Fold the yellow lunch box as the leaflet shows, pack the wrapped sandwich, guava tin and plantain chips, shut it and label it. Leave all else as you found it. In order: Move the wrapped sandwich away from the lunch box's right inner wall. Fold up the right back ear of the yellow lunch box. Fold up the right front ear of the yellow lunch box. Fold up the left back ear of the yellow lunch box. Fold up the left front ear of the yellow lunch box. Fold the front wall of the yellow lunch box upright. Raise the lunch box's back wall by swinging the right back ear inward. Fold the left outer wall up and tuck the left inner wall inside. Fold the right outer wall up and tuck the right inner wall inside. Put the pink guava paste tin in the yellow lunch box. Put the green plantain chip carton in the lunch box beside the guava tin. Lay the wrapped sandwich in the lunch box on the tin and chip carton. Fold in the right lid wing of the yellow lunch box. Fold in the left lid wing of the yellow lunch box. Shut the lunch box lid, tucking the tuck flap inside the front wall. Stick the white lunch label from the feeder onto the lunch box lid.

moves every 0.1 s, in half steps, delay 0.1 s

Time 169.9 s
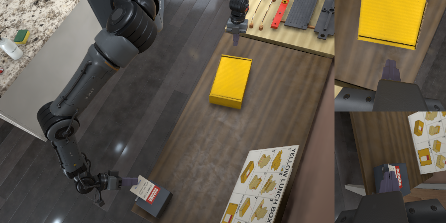C561 R419770311578562511561430463000e392654328 L542772480496597474406505533000e516657548

R535486534e522486463
R565488554500496500500e534482444
R578490566500494500500e549486436
R577490568501494498500e558496443
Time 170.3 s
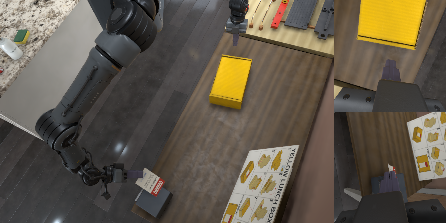C561 R429767320578562513562430465000e400651316 L541773480496597474406505533000e516657548

R575490570501496498500e559504452
R577490568500494500500e562510457
R578490566500494500500e559510464
R578490566500494500500e546508475
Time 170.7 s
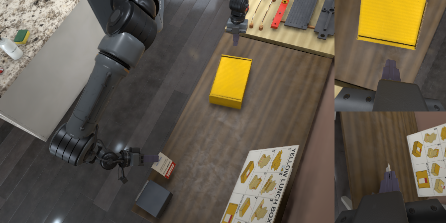C561 R446765335577561516563429467000e413652307 L541772480496597474406505533000e516657548

R575490570500494500500
R577490568500494500500
R577490568502494501500
R577490568503494499500
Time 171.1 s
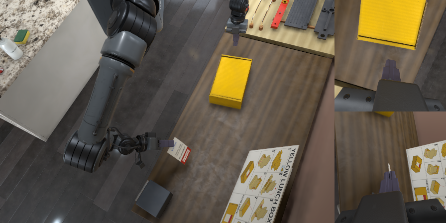C561 R463763351577562519564429470000e419654305 L541773480496597474406505533000e516657548

R577490568501496498500
R578490566500496500500
R578490566500494500500
R578490566500494500500
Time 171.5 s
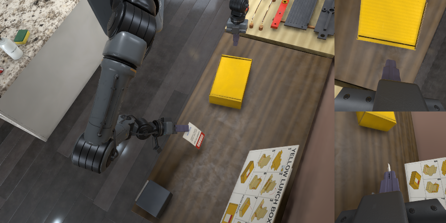C561 R480761366576561522565429472000e422660306 L541773480496597474406505533000e516657548

R575490568500494500500
R577490568500494500500
R578490566
R577488568502496501500
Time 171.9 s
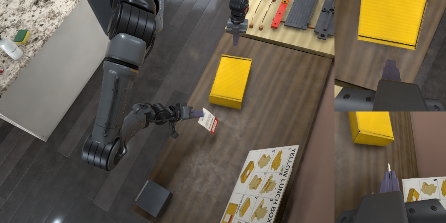C561 R499758383575561524566429475000e425669311 L541773480496597474406505533000e516657547

R570492572502494501500
R565494575
R558498581500498500500
R550502589
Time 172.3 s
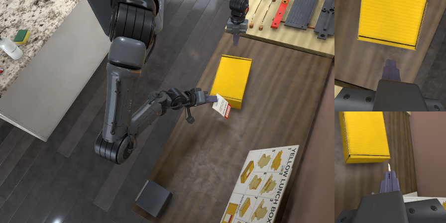C561 R512757398574561527567429476000e429682322 L541773480496597474406505533000e516657547

R545504590
R545504592
R545502592
R545502592
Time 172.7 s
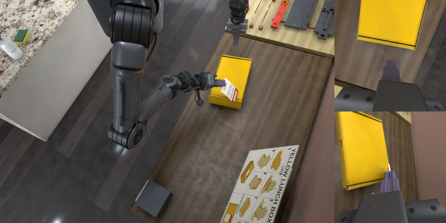C561 R522758418574561527567429477000e433694340 L541773480496597474406505533000e516657547

R545504592
R545504590
R530502564
R511500526
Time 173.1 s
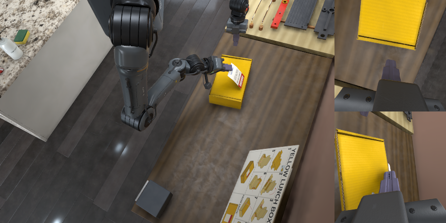C561 R531758438574561527567429476000e439701358 L541772480496597474406505533000e516657547

hold
hold
hold
hold
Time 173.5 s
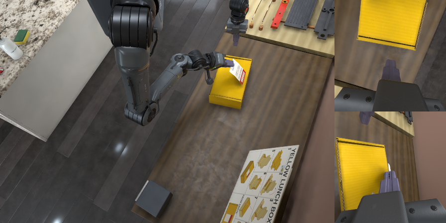C561 R532758440574561527567429477000e439702358 L541773480496597474406505533000e516657547

hold
R501502498
hold
hold
hold
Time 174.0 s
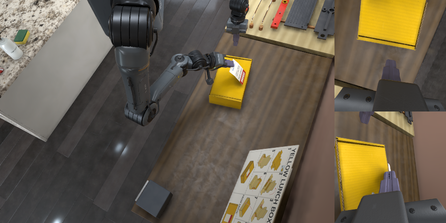C561 R532759439574561527567429477000e439702358 L541773480496596474406505533000e516657548

R493520502
R484540505
R474544509
R472540510 L500502494
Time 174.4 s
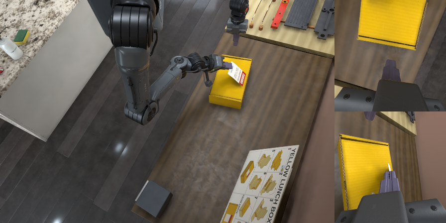C561 R529765440574561527567429477000e438702360 L541773480496597474406505533000e516657548

R474540511 L498504460499500502500
R476544509 L497504424
R477546505 L496504406501498504500
R482544505 L496506406e534522427
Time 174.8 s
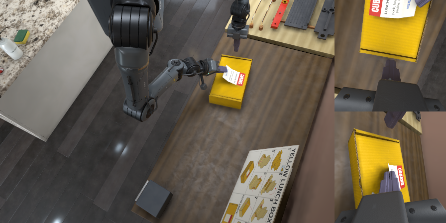C561 R523775442575561527567429477000e437702363 L541773466494596474406503533000e520661538

R488528505 L498506407501500503500
L497508409503500503500
L490514411
L483520415499500502500
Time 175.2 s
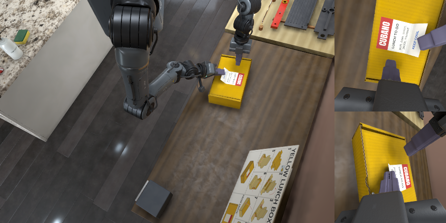C561 R522778443575561527566429476000e437702365 L540776446492597475405501533000e525666521

L480526431499500502500
L481530448
L488530471
R497502501499500502512 L496524492
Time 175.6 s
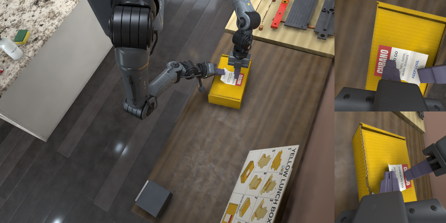C561 R522778443575561527566429476000e437702365 L537782433491596475405500533000e525672510

L499512502
hold
R500500500
R494496500
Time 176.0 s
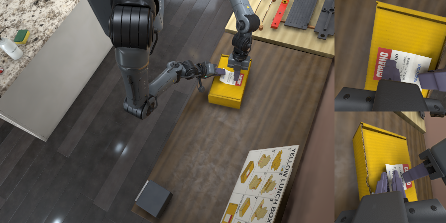C561 R522779443574561527567429477012e437702365 L537783434492596475405500533000e524672509

R466482500
R433470500500500500540 L497506501500500500540
R426468481500500500540 L492506504500500500540
R436468465500500500530 L486506506500500500540
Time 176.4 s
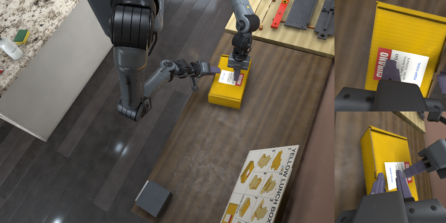C561 R511773441574561527567429477040e429700360 L537783434492596475405500532000e524673509

R443468448 L481506507500500500540
R445468443 L479506508502500501540
R446470437 L486504506500500500540
R451470436 L490504505499500502540
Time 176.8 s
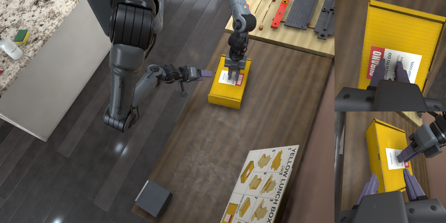C561 R498766429574562527567430477056e421693347 L533783435492597475405501533039e523673512

R451470436 L487504507499500502540
R452472441 L491498510500500500527e501494509
R470482463 L501466523e511476531
L513432540e516460555
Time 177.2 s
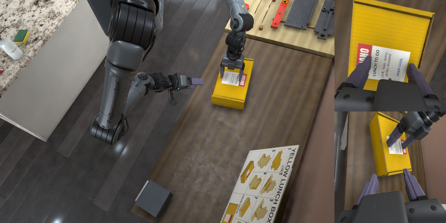C561 R489761416574562527567430477056e417685334 L531778438492596475405501533080e524671516

L519424565e510452574
L518432577e502450580
L516440583
L517446579
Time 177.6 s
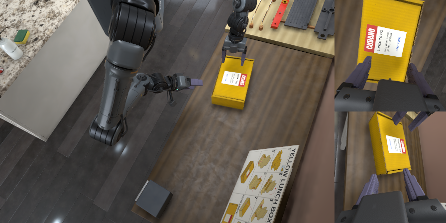C561 R489761417574561527567429477056e417685335 L535763455492597475405501533080e524660533

L512466548
L504490514
hold
hold
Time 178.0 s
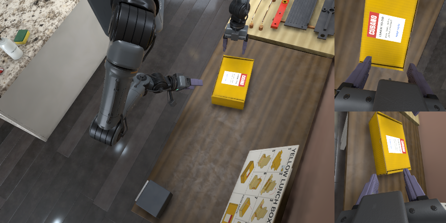C561 R489761417574561527567429477056e417685335 L536760459492596475405500533080e523657539

hold
hold
hold
hold
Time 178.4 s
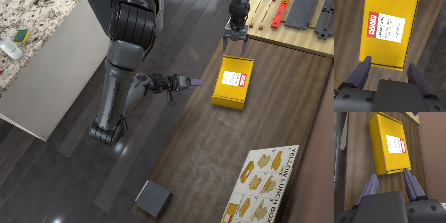C561 R489761417574561527567429477056e416685335 L536761459492596475405500533080e523657538

hold
hold
hold
hold
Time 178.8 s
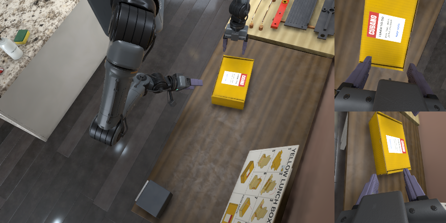C561 R489761417574561527567429477056e416685335 L536761459492596475405500533080e523657538

hold
hold
hold
hold
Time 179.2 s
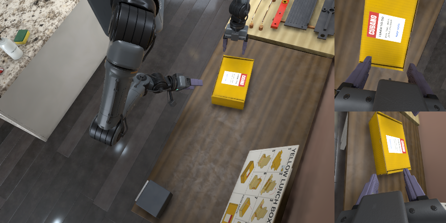C561 R489761417574561527567429477056e416685335 L536761459492596475405500533080e523657538

done
